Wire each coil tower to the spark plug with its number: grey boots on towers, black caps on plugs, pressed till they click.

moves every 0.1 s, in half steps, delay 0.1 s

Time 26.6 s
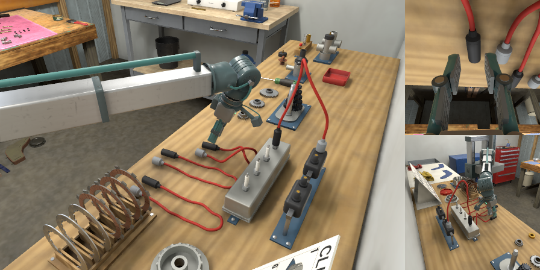C535 R510631436471595513459500409030e504578419

R497526501507496514500
R494532501508496517500
R491536503506496513500
R487540506
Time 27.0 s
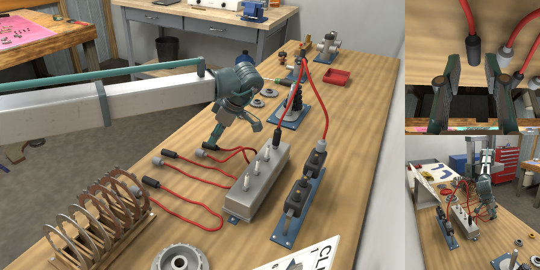C535 R510635436466593515460500408030e506582418

R487536506
R489530505
R493518503
R496508502
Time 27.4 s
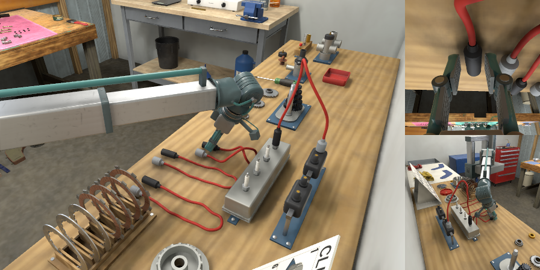C535 R508641437462591516461500408030e506588418

hold
R500500500500500500470
R500500500
hold
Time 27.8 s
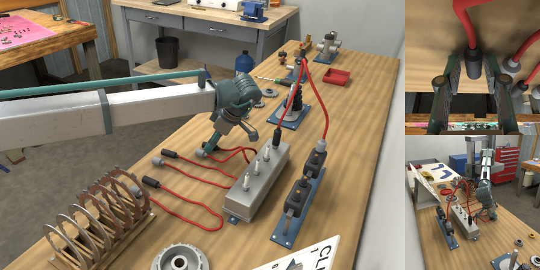C535 R507642437462591516461500408030e506588418

hold
hold
hold
hold
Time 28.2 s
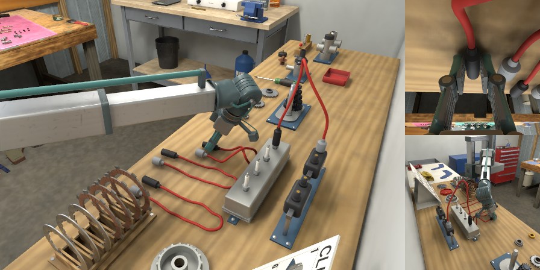C535 R507642437462591516461500408017e506588418

hold
hold
hold
R500480500497502493500
R501460498493502486500
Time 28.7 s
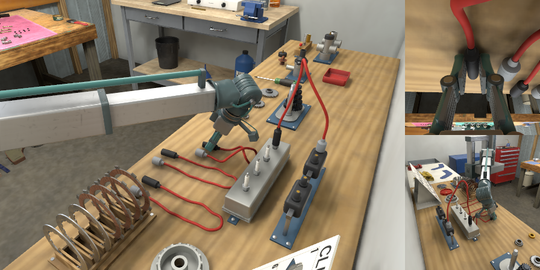C535 R507642437462591516461500408015e506588418

R499438497486502474500
R501428496482502466500
R500428493479504460500
R499430490477504456500
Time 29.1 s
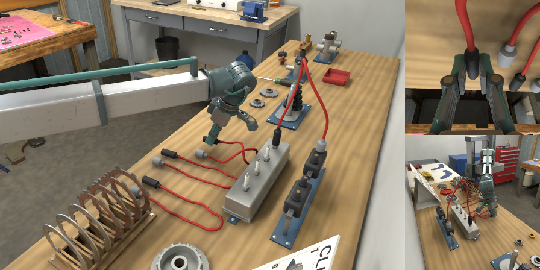C535 R507634437472595511460499408015e500580420

R498436489477504456500
R495436489475504455500
R496438488477504456500
R497436491477504456500
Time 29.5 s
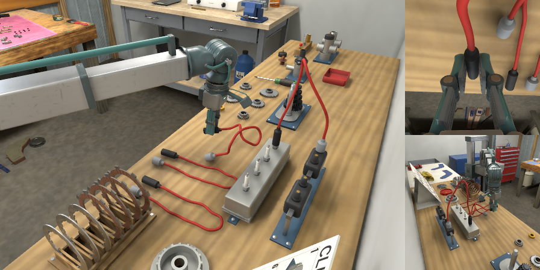C535 R507623436496600500458498409015e487568424

R498438489477504456500
R498438489475504455500
R496442488475504455500
R494448487475504455500
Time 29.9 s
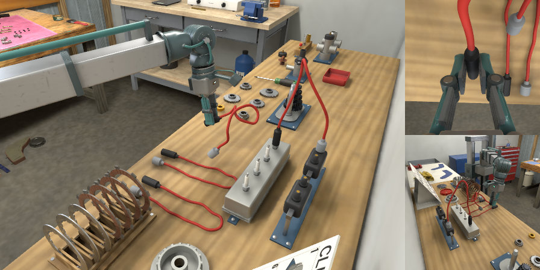C535 R507612434523596485455497411015e471559430

R494460487477504456500
R494468487477504456500
R493476486477504456500
R494480484477504456500
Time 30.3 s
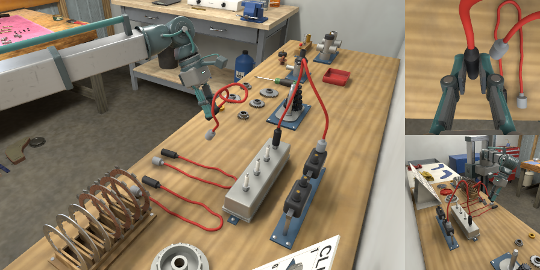C535 R506606432542587474452497412015e461559433

R499484480477504456500
R508486474477504456500
R535492458477504456500
R565498442477502458500
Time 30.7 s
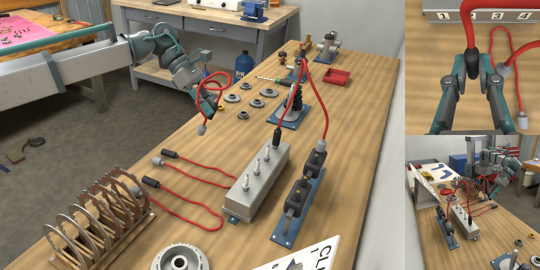C535 R506603428563568462449498414015e450567435

R592506427479502462500
R606510420482502466500
R610512424486502474500
R608514435490502479500
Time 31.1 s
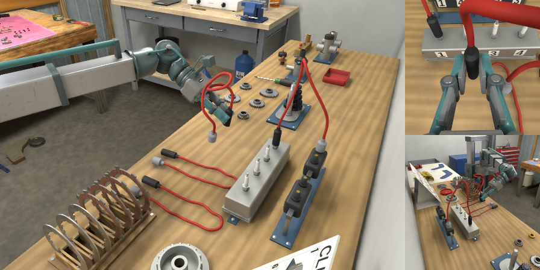C535 R518604418573551455448499415015e455575430

R600516451493502486500
R589516468
R575514481
R561512488
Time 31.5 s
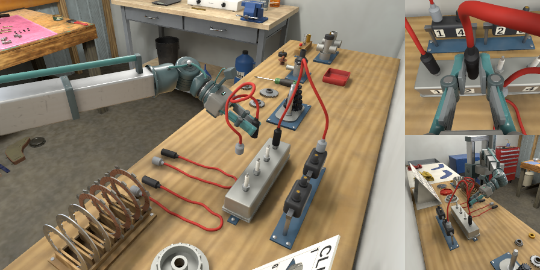C535 R534606410577542452447500415015e469582425

R540508493
R521504497
hold
hold
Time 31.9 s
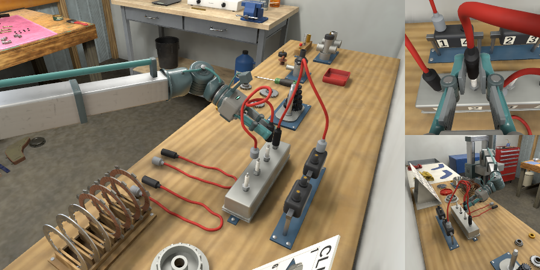C535 R542608408577541452447500415015e476583424

hold
hold
hold
hold
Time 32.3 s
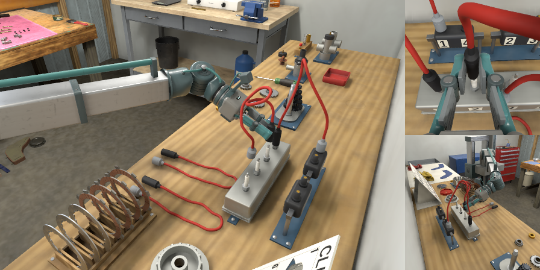C535 R542608408577541452447500415015e476583424

hold
hold
hold
hold
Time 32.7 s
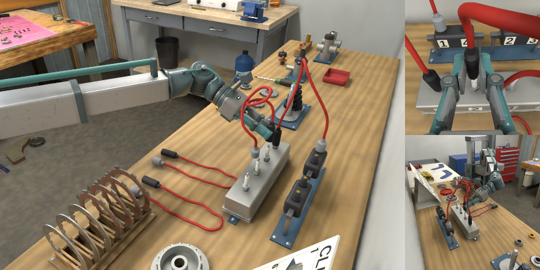C535 R542608408577541452447500415015e476583424

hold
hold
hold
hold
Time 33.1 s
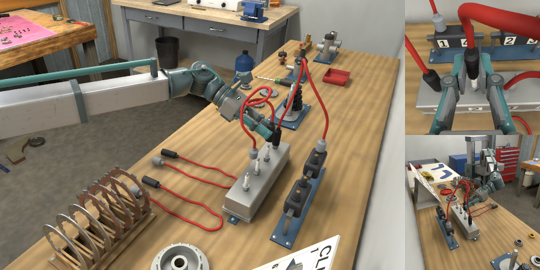C535 R542608408577541452447500415015e476583424

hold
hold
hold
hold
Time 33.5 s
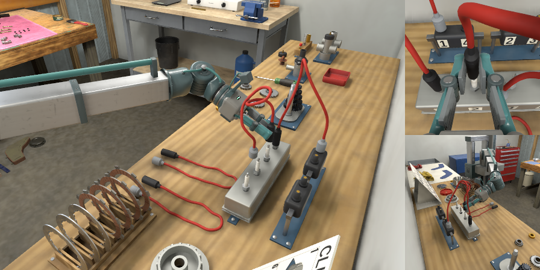C535 R542608408577541452447500415015e476583424

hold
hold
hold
R500510500
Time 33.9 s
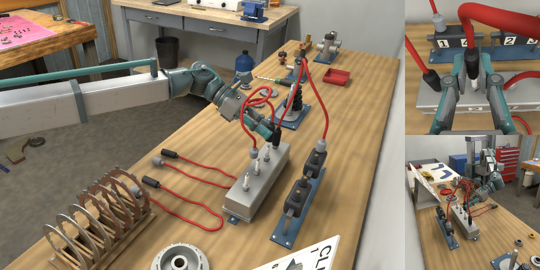C535 R542608408577541452447500415015e476583424

R500522500
R500530500
R500534500
R500532500
